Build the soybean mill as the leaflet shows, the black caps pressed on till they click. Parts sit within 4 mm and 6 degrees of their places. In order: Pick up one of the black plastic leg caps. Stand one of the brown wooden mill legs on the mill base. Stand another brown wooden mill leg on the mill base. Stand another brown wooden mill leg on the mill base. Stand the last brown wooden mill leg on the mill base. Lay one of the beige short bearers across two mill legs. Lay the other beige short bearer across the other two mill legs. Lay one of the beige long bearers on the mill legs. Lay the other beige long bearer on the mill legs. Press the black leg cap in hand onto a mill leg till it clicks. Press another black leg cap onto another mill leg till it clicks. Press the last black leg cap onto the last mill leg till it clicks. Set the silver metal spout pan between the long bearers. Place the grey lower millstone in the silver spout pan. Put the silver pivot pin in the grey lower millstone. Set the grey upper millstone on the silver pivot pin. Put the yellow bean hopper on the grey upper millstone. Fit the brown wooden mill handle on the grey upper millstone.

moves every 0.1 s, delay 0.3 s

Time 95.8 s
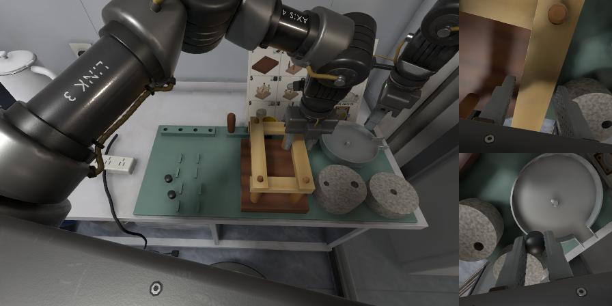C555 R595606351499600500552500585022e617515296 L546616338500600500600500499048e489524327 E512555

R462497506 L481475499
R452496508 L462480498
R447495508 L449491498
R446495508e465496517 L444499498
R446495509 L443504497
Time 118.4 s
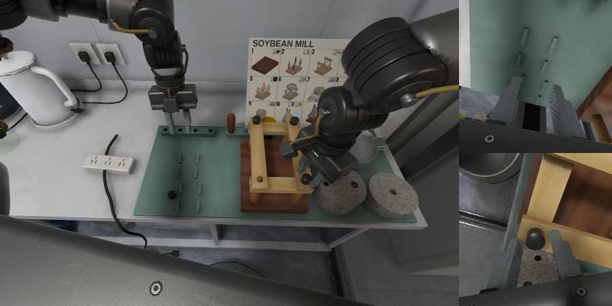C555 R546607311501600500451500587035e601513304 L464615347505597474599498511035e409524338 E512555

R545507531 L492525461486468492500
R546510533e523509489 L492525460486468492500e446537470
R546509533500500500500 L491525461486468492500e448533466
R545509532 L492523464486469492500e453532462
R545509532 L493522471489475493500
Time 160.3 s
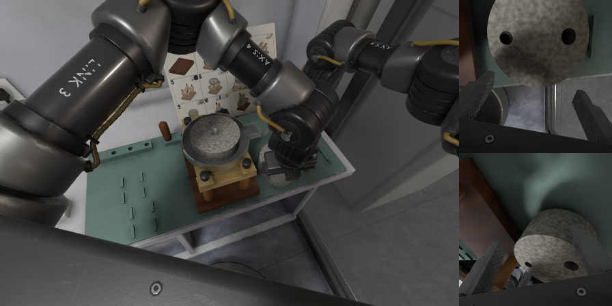C555 R536628357460588474590543508080e583548318 L540628325518595524598479508095e483527332 E512555

R501522500 L500522501
R500518500 L500517500
R499512498501500500490 L500511501500500500491
R499506493 L500505505
R500502490e516499497 L500502509
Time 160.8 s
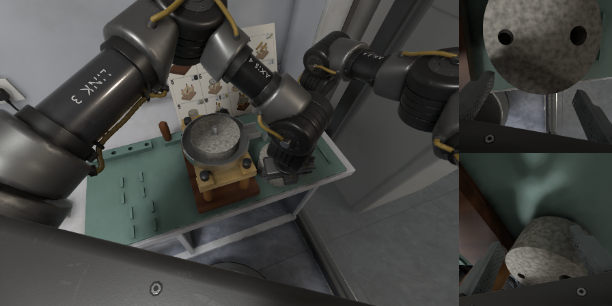C555 R537637357461588474590542508080e582554318 L540637325518595524598479508095e484535332 E512555

R499500489 L500501512
R499500486 L500500515
R498500486
hold
hold
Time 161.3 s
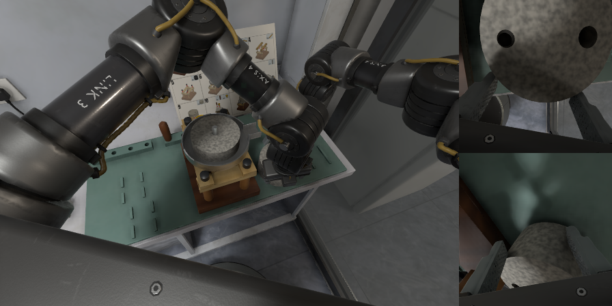C555 R537638356461590478591541508072e588554316 L540638326518596522598480508087e483536333 E512555

R498500485 L499499516
R498496484 L500495517505499499500
R498484484 L500483517
R497471485 L499468518
R497458485 L498454517
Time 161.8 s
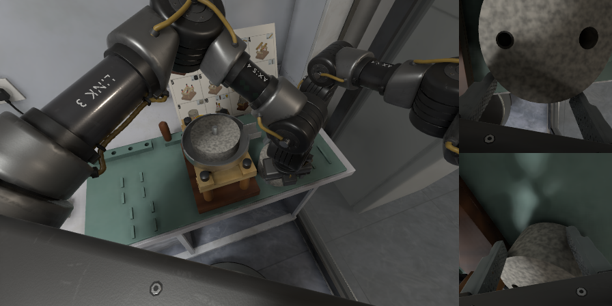C555 R537638356461590479591541508072e589554316 L540638325517597520598481508087e483536333 E512555

R496452484e504469499 L498448516
R496450484e503462497 L498446516
R497450485e502462496 L499446517
R497451485e499463495 L499446517
R497451485e498465494 L499447517
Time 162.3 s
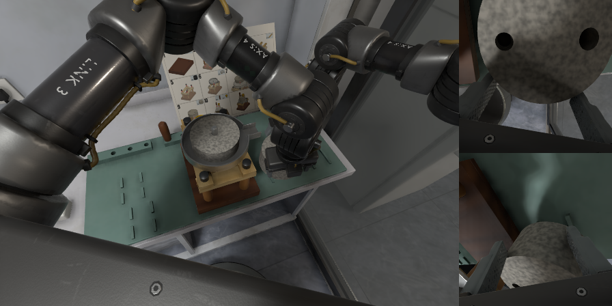C555 R537622355462590480591541509072e592541315 L540623325517597519598481509088e479523332 E512555

R497450484494500501500e499467493 L498446516507501498500
R495450484494502501500e499468492 L495446516507503498500
R489452484493505502500e499469491 L487447515506505498500
R481456483493506502500 L478452514506507498500
R470463482493507502500 L467459513506507497500
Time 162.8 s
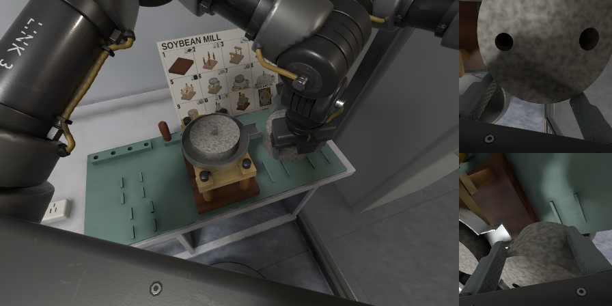C555 R537598355462590481591540507072e592523311 L540599325517597519598481507088e473506327 E512555

R461470481494506502500 L460466513507507497500
R455480480494506503500 L455476512507507497500
R455488480494505503500 L456484511506507497500
R464501481494503504500 L468497511506505497500
R476510482 L484506512
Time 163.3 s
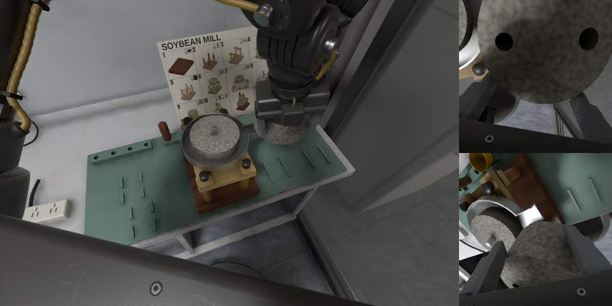C555 R527581354460591486592540494073e588515310 L526582325519597516598482494088e453495327 E512555

R487509483 L497505513
hold
L504494513
hold
hold
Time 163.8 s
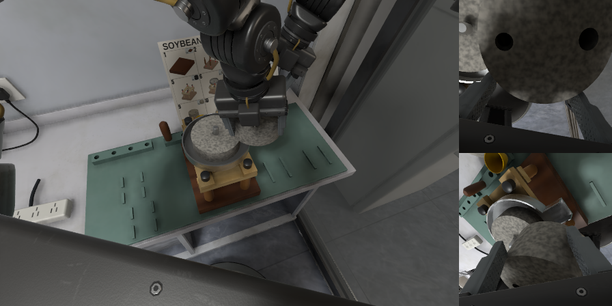C555 R517583353459590489591540488073e586519311 L513584324520597514598482488088e444497329 E512555

hold
hold
B500500501
R493497483 B500500503
B500500506
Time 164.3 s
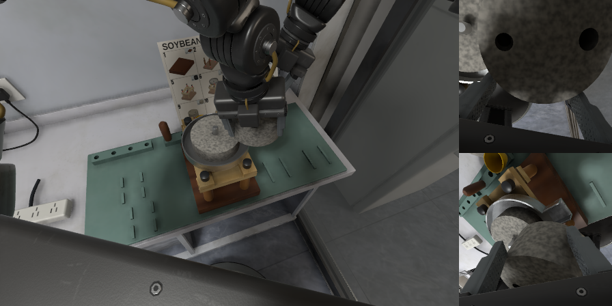C555 R517583353459590489591540488073e586519311 L513584324520597515598482488088e444497330 E512555

B500500508
B500500510
B500500512
B500500514
B500500515
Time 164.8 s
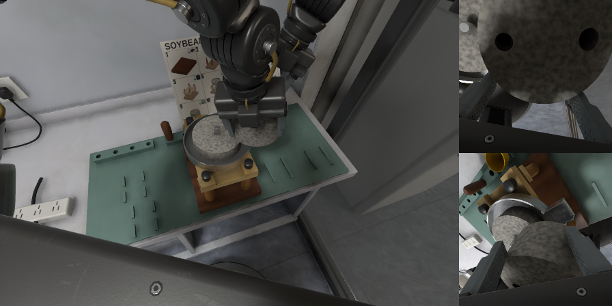C555 R517583353459590489591540488073e586519312 L513584324519597514598482488088e444497329 E512555

B500500516
B500500517
B500500517
B500500517
B500500516
